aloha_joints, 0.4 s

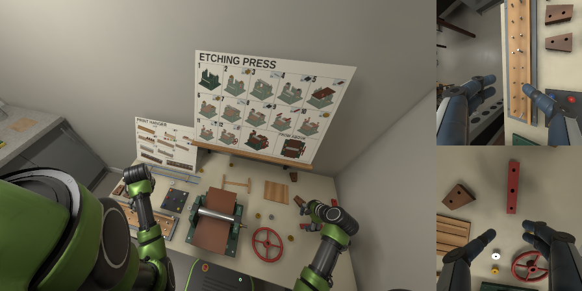R joints 24 -10 113 28 -76 134, 429 -325 955, -3 -1 -100, -93 -37 3, 43, tips 0 -31 146, 12 30 147, -12 29 147. L joints 36 -11 124 0 -100 129, 279 448 1017, -47 28 -84, 85 -12 -51, 43, tips 0 31 145, 12 -30 146, -12 -30 146. Torso joints 774. Base. Camera 106 20 1776, 62 17 -77, 26 -97 0
[0.624, -0.186, 2.163, 0.001, -1.738, 2.260, 0.34, 0.000, 0.031, 0.145, 0.012, -0.030, 0.146, -0.012, -0.030, 0.146, 0.422, -0.170, 1.968, 0.482, -1.326, 2.336, 0.34, 0.000, -0.031, 0.146, 0.012, 0.030, 0.147, -0.012, 0.029, 0.147, 0.774, 0.000, 0.000, 0.000]

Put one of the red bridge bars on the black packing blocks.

[0.625, -0.186, 2.163, 0.001, -1.738, 2.259, 0.35, 0.000, 0.030, 0.145, 0.012, -0.030, 0.146, -0.012, -0.030, 0.146, 0.562, -0.087, 1.764, 0.485, -1.207, 2.293, 0.35, 0.000, -0.030, 0.145, 0.012, 0.029, 0.146, -0.012, 0.029, 0.146, 0.774, 0.000, 0.000, 0.000]
